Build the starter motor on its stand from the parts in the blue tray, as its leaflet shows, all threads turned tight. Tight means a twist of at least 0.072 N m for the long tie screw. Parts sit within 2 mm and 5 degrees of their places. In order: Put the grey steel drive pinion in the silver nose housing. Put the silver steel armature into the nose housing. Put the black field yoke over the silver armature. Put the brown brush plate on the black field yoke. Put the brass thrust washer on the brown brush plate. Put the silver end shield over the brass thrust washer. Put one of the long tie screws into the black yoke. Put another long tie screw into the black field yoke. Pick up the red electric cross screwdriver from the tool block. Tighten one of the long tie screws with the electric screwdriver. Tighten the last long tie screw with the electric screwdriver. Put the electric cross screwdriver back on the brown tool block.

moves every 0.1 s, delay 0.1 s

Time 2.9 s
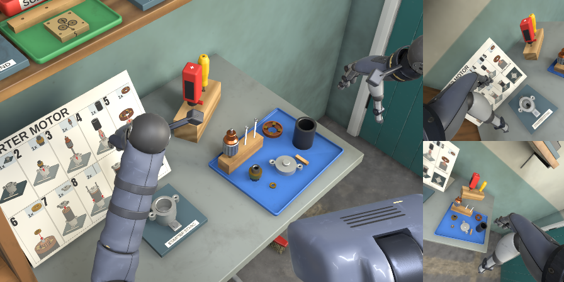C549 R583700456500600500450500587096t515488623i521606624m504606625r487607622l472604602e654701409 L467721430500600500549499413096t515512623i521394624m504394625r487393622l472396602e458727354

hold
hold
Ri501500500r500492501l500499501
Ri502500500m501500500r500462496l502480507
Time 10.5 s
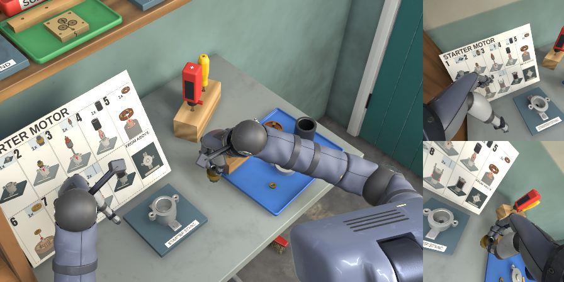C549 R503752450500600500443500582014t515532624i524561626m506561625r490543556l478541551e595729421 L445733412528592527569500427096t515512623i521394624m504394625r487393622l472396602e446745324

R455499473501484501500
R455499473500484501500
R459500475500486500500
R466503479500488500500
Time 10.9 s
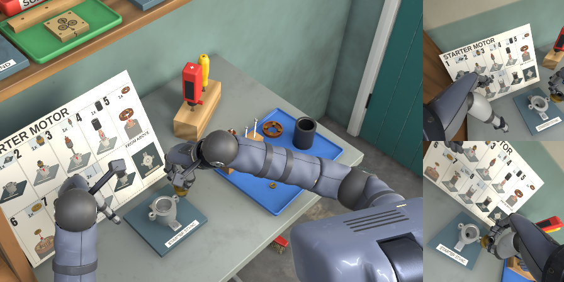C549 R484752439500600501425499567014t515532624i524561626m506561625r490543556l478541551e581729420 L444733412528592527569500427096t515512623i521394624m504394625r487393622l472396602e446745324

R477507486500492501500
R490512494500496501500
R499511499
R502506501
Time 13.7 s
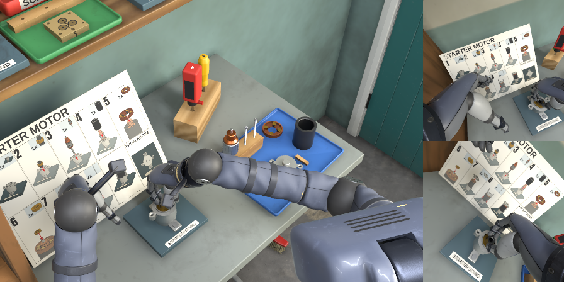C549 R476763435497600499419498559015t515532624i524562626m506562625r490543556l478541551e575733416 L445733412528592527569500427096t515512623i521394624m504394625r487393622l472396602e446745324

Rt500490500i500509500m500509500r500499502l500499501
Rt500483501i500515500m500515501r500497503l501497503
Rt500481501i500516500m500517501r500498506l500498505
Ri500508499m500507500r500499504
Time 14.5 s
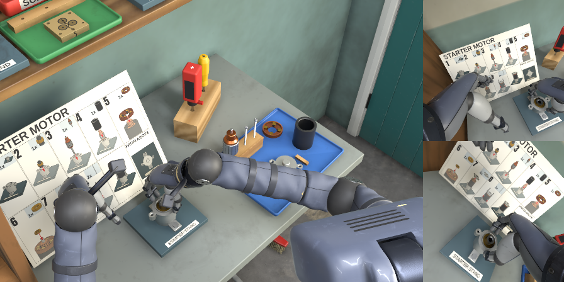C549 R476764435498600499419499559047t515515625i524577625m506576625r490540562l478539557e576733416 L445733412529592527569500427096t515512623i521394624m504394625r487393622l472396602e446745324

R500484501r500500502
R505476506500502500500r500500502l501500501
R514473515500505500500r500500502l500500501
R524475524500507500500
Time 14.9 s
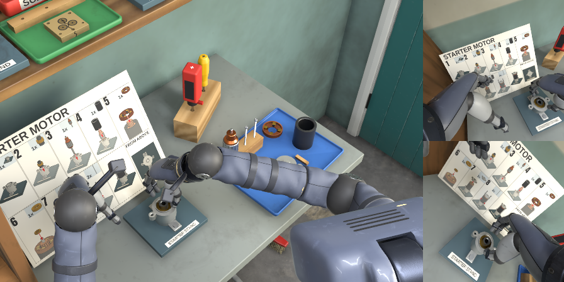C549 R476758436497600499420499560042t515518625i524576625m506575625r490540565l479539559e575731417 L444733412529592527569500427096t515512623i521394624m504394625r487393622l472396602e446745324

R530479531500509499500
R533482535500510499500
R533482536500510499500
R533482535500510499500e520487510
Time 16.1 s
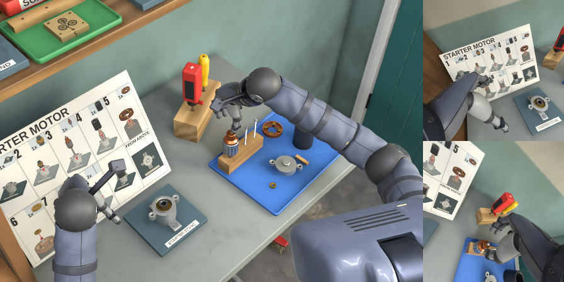C549 R515736476500600500451500587042t515518625i524576625m506575625r490540566l478539559e596718426 L445733412529592527569500427096t515512623i521394624m504394625r487393622l472396602e446745324

hold
hold
hold
hold
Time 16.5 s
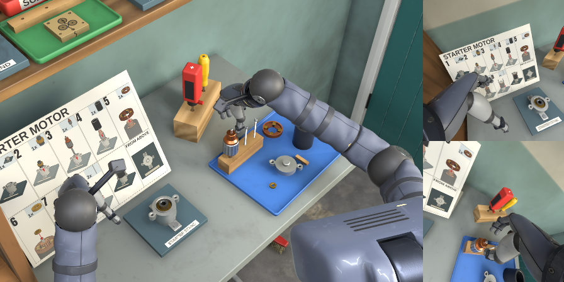C549 R516739478500600500452500588042t515518625i524576625m506575625r490540566l478539559e597719426 L445733412529592527569500427096t515512623i521394624m504394625r487393622l472396602e446745324

R500500500
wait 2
R500508499
R500517499
R500522500
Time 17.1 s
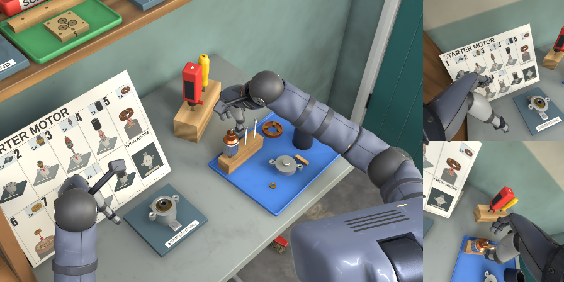C549 R516742477500600500452500588042t515518625i524576625m506575625r490540566l478539559e597720426 L444733412528592527569500427096t515512623i521394624m504394625r487393622l472396602e446745324

R501522500
R500518500
R500513500
R500507500
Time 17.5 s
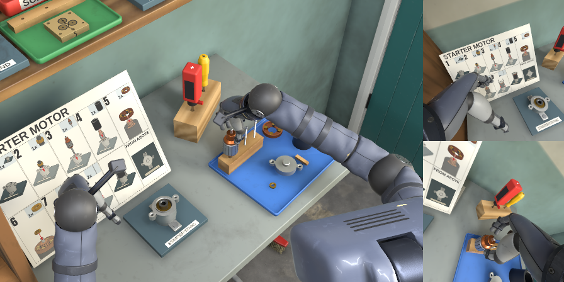C549 R516750478500600500452500588042t515518625i524576625m506575625r490540566l478539559e598724424 L445733412528592527569500427096t515512623i521394624m504394625r487393622l472396602e446745324

hold
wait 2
Rt500505500i500496500m500495500
hold
Rt500505500i500496500m500495500
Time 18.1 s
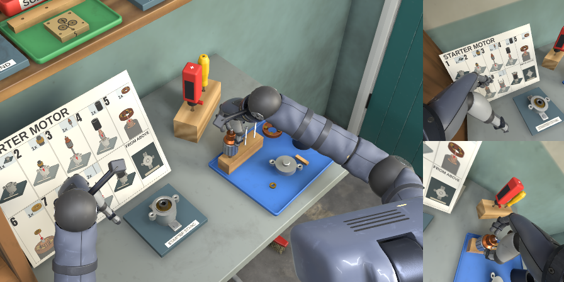C549 R516751478500600500452500588041t515519625i524575625m506575625r490540566l478539559e599725424 L445733412528592527569500427096t515512623i521394624m504394625r487393622l472396602e446745324

Rt500504500i500496500m500495500
Rt499504500i500496500m500495500
Rt499504500i500496500m500495500
Rt500505500i500496500m500495500
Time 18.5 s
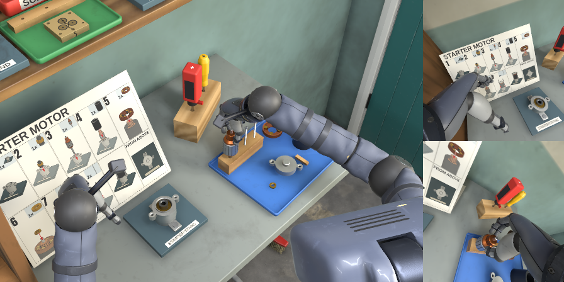C549 R516751478500600500452500588029t515525625i524569625m506568625r490540566l478539559e599725424 L445733412529592527569500427096t515512623i521394624m504394625r487393622l472396602e446745324

Rt500505500i500496500m500495500
Rt500505500i500496500m500495500
Rt500500499i500496501m500499500
Rt500499499i500496500
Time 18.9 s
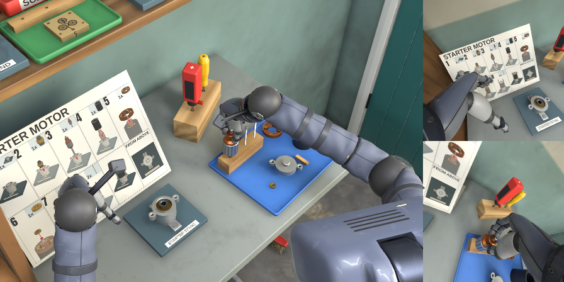C549 R516751478500600500452500588020t515529625i524565625m506563626r490540566l478539559e599725424 L445733412528592527569500427096t515512623i521394624m504394625r487393622l472396602e446745324

Ri500495500
Rt500502500i500498499m500498499
Rt501514497i499495498m500493497r500500499l500500499
Rt502522494i498492497m500490496r500500497l501500497
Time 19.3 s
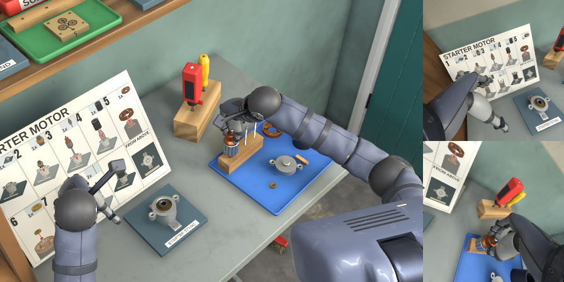C549 R516751478500600500452500588019t515527624i524561625m506562625r490540566l478539559e599725424 L445733412529592527569500427096t515512623i521394624m504394625r487393622l472396602e446745324

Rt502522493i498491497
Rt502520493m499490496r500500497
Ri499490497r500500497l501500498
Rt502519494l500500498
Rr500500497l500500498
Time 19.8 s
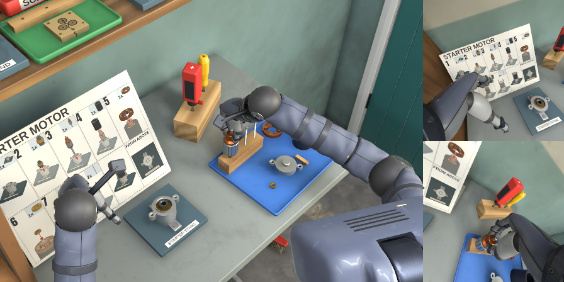C549 R516751478500600500452500588016t515530624i524561625m506562625r490540562l479539556e599725424 L445733412529592527569500427096t515512623i521394624m504394625r487393622l472396602e446745324

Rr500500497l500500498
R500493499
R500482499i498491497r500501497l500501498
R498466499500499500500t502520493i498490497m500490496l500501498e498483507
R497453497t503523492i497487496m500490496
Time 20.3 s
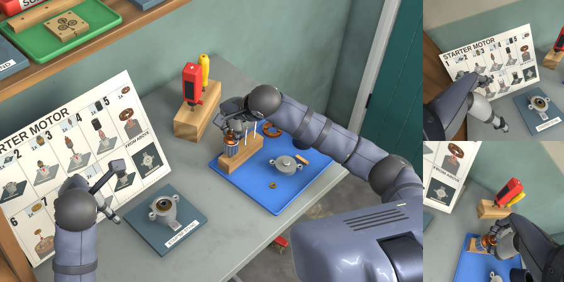C549 R516749478500600500452500588015t515530624i525562626m506560625r490540558l479540553e598724424 L444733413529592527569500427096t515512623i521394624m504394625r487393622l472396602e446745324

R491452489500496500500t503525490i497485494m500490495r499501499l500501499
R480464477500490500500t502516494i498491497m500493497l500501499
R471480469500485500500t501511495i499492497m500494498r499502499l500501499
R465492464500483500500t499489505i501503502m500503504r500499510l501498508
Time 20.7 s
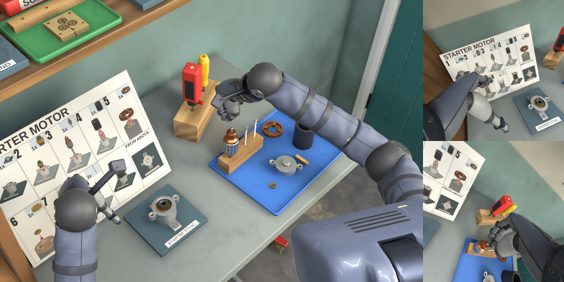C549 R512731473500600500446500584000t516546619i523554623m506552621r490541556l478541551e594716427 L445733412528592527569500427096t515512623i521394624m504394625r487393622l472396602e446745324

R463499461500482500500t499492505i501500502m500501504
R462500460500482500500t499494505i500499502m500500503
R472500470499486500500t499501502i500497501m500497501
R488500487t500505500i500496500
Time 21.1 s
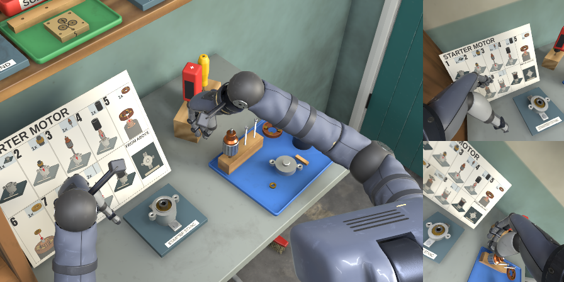C549 R496729457500600501426500568000t515539624i524555626m506553626r490540566l479539559e585716426 L445733412528592527569500427096t515512623i521394624m504394625r487393622l472396602e446745324

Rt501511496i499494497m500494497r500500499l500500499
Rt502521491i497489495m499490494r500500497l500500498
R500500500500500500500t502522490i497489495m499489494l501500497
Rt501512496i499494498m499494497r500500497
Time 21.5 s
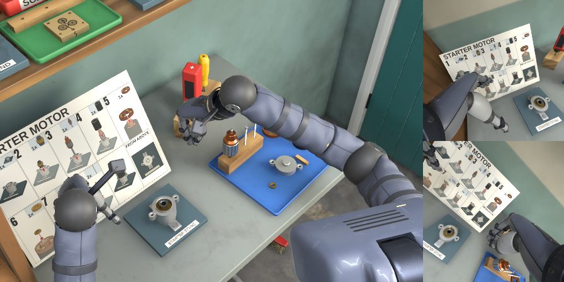C549 R493729454500600500423500563000t515543624i523551625m506550625r490540565l479539559e583716426 L445733412528592527569500427096t515512623i521394624m504394625r487393622l472396602e446745324

R499499499t501502500i500498500m500498500r500500497l501501497
Rt501501500i500499500m500499500r500500497
R505498504500502500500t500499499i500501500m500502500l500500499
R511496511500505500500t500490500i502511501m500512501r500500502l501500501
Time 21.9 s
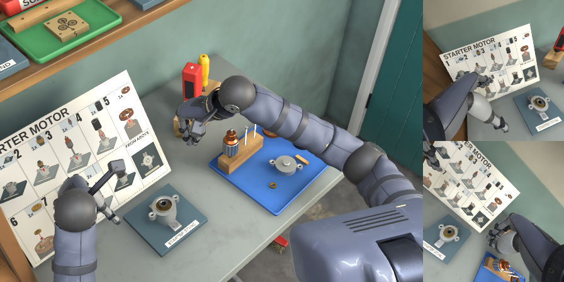C549 R493729453500600500422500563000t515543624i524551626m506550626r490540561l479540555e583716426 L444733412529592527569500427096t515512623i521394624m504394625r487393622l472396602e446745324

R519496520500509500500t500479500i502519501m500518500r500499503l500500502
R528498528500513500500t500476500i501522500m500521500l500500502
R533500534500516500500t500483500i499516499m500516499r500500502l500500502
R535502537500517500500t500493500i498508499r500500502l500500502
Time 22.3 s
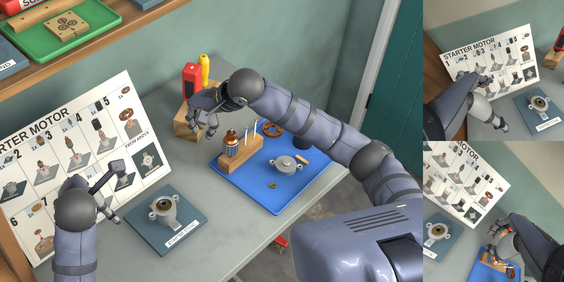C549 R501728461500600500431500572026t515526624i526568626m506566626r490540564l479540557e587715427 L444733412529592527569500427096t515512623i521394624m504394625r487393622l472396602e446745324

R532509534500516500500
R526520527500513500500r500500502l500500502
R517525518501509500500
R509524509l500499501
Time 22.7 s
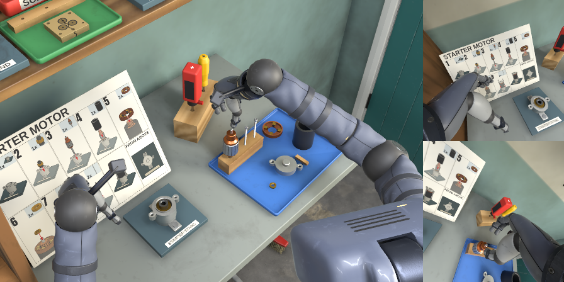C549 R514732475500600499449500586042t515519624i524575625m506576625r490540566l479540559e595717427 L445733412528592527569500427096t515512623i521394624m504394625r487393622l472396602e446745324

R502517502
hold
R500501499500500500500
hold
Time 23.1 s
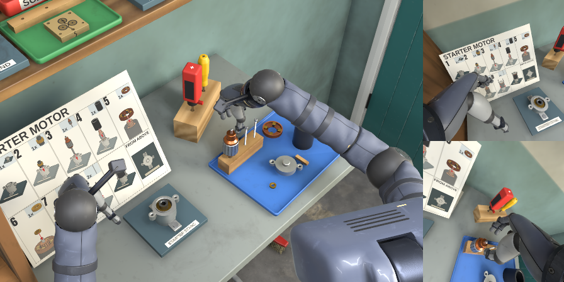C549 R516739478500600500452500588042t515519624i524575625m506576625r490540567l479539560e597720426 L445733412528592527569500427096t515512623i521394624m504394625r487393622l472396602e446745324

hold
hold
R500508500
R500516499
R500521499
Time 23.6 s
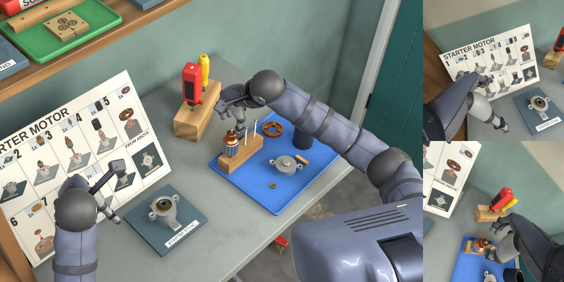C549 R516740477500600500452500588042t515519624i524575625m506576625r490540567l479539560e597721425 L445733412528592527569500427096t515512623i521394624m504394625r487393622l472396602e446745324

R500521500
R500518500e504505498
R500513500
R501506500
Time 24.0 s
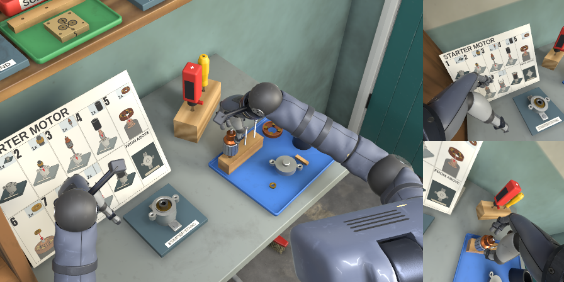C549 R516749477500600500452500588042t515519624i524575625m506576625r490540567l479539560e598724424 L445733412528592527569500427096t515512623i521394624m504394625r487393622l472396602e446745324

R500503499
hold
hold
hold
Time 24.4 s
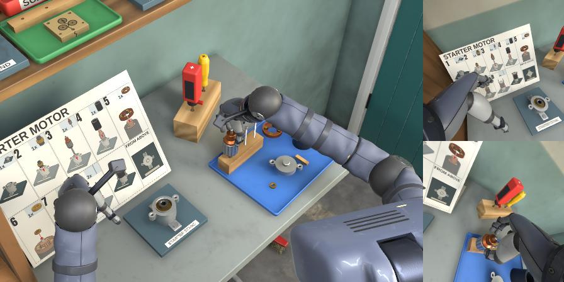C549 R516751477500600500452500588042t515519624i524575625m506576625r490540567l479539560e599725424 L445733412528592527569500427096t515512623i521394624m504394625r487393622l472396602e446745324

Rt500505500i500495500m500496500
hold
Ri500495500m500496500
Rt499504500i500495500m500496500
Ri500495500m500496500
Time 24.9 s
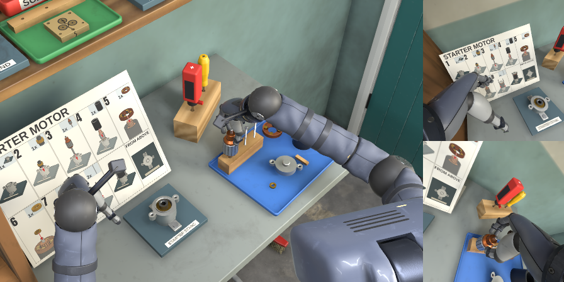C549 R516751477500600500452500588033t516523624i524570625m506572625r490540567l479539560e599725424 L445733412528592527569500427096t515512623i521394624m504394625r487393622l472396602e446745324

Rt500504500i500495500m500496500
Rt500504500i500495500m500496500
Rt500504500i500495500m500496500
Rt500504500i500495500m500496500
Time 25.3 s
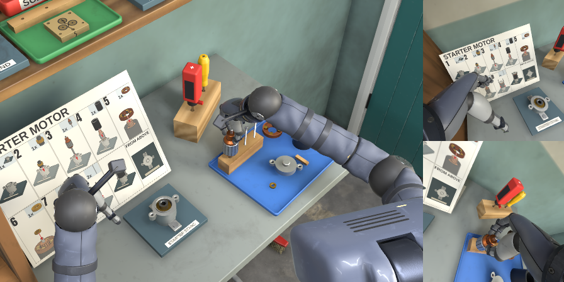C549 R516751477500600500452500588023t515528624i524564625m506567625r490540567l479539560e599725424 L445733412529592527569500427096t515512623i521394624m504394625r487393622l472396602e446745324

Rt500504500i500494500m500496500
Rt500499500i499500500m500496500
Rt500501499i499498499m501500500
Rt501514496i498492497m500495498r500501498l500500499
Rt503527491i498486495m500490495r500500497l501500497
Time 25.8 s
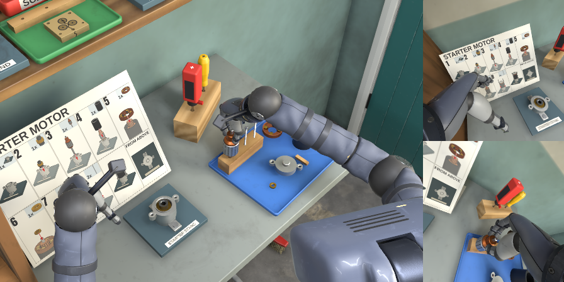C549 R516751477500600500452500588020t515528624i524562626m506563625r490540566l479539560e599725424 L444733412529592527569500427096t515512623i521394624m504394625r487393622l472396602e446745324

Rm499489495
Ri498486495r500500497
Rr500500497l501500497
Rr500500497
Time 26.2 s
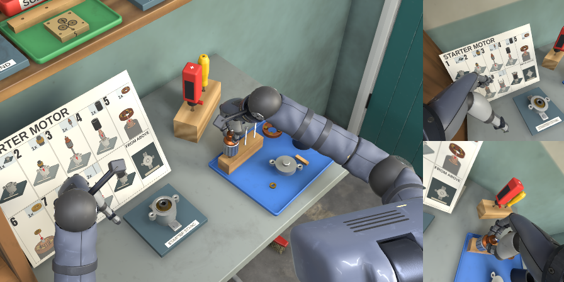C549 R516751477500600500452500588016t515531624i524561625m506563625r490540563l479539557e599725424 L445733412529592527569500427096t515512623i521394624m504394625r487393622l472396602e446745324

Rr500500497
Rr500500497l500500498
hold
R500497500
R500492500r500501498l500501499
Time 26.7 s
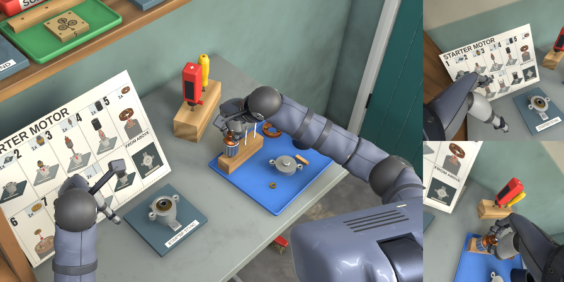C549 R516751477500600500452500588016t515531624i524561625m506563625r491540559l479539553e599725424 L445733412529592527569500427096t515512623i521394624m504394625r487393622l472396602e446745324

R500487500t503525490i497486495m500488495l500501499
R500483500t503528488i497484494m500487494l500501499
R500483499t504531486i496483493m500485493r499501499l500501499
R500483499t504532485i496482493m499484492
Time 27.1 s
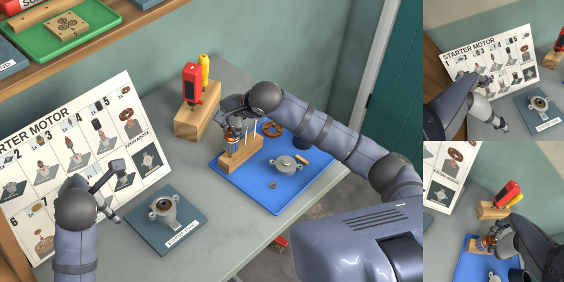C549 R516747478500600500452500588015t515532624i525560625m506563625r491540557l479540552e598723424 L444733413529592527569500427096t515512623i521394624m504394625r487393622l472396602e446745324

R500487499r499501499l500501499
R500492499r500502499l500501499
hold
hold
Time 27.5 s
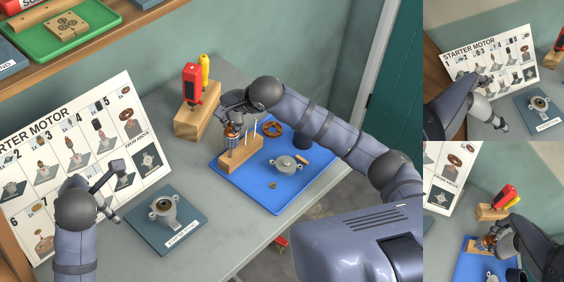C549 R516744477500600500452500588014t515533624i524561626m505563625r490542556l478541551e598722425 L444733413529592527569500427096t515512623i521394624m504394625r487393622l472396602e446745324

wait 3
R501497499
hold
hold
Rt503530486i496481492
hold
R500495499
R500486499
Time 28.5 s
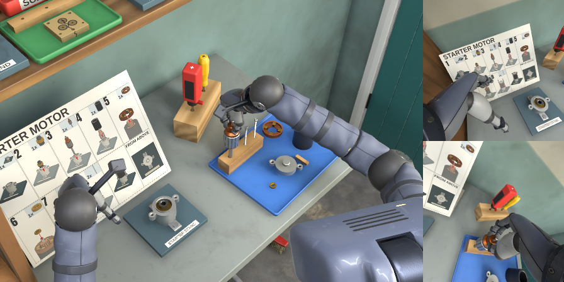C549 R516743477500600500452500588014t515533624i524561626m504563625r490543556l478542551e598722425 L444733412529592527569500427096t515512623i521394624m504394625r487393622l472396602e446745324

R500475498
R500468498
R498467496500499499500
R487474485500494500500
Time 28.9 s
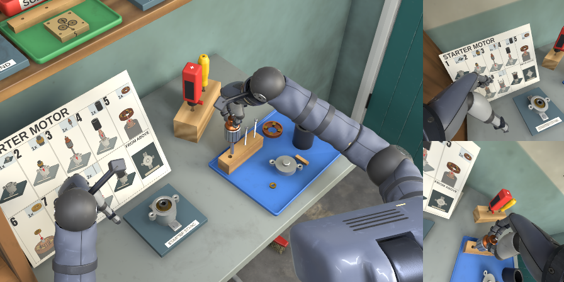C549 R516736477500600500452500588014t515533624i523561626m504563625r490543556l478542551e597718426 L445733413529592527569500427096t515512623i521394624m504394625r487393622l472396602e446745324

R474483472500487500500
R465492462500483500500
R463495460500482500500e483500498
R463498459500482500500e481501497
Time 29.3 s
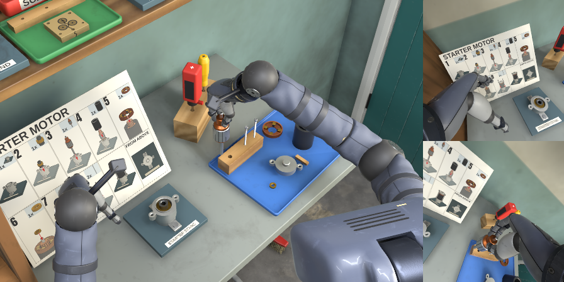C549 R507728467500600500439500579014t515533624i523561626m504563625r490543556l478542551e591716427 L445733413528592527569500427096t515512623i521394624m504394625r487393622l472396602e446745324

R463498459501481500500t502531486m501484492e479501496
R463498458500481501500e477502495
R463497459500482501500e475499495
R464497461500482500500
